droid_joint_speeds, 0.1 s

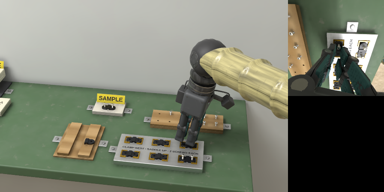R joints 106 32 69 84 -69 -72 -43, 854 -97 847, 0 17 -99, -100 -1 0, 12. Torso joints 496. Camera -6 -358 1533, 77 34 -54, 41 -91 0

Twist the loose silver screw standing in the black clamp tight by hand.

[-0.13, -0.04, 0.18, -0.12, 0.02, -0.39, -1.85, 0.89, 0.008]
